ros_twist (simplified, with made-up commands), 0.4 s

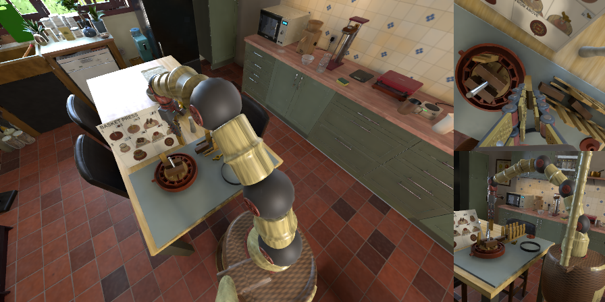R 678 234 263, 1 0 -100, 76 -66 1, 9. Base. Camera 47 171 911, 53 -19 -82, -33 -94 0

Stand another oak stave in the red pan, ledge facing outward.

twist: {linear: {x: -0.070, y: 0.133, z: 0.062}, angular: {x: 0.01, y: -0.01, z: -1.12}}
gripper: {position: 0.000}
cmd_vel: {linear: {x: 0.000, y: 0.000}, angular: {z: 0.000}}
